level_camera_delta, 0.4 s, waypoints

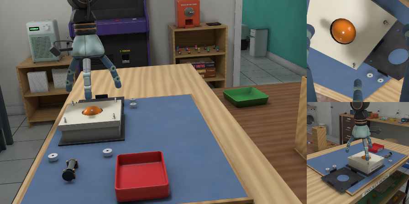R -188 271 864, 0 99 -11, -8 11 99, 142, tips 0 -82 147, 71 41 147, -71 41 146. Base. Camera 388, -2 35 94, 100 6 0

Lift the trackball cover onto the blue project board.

R501504472506501501500t500500500i500499500m500500500 B500500500
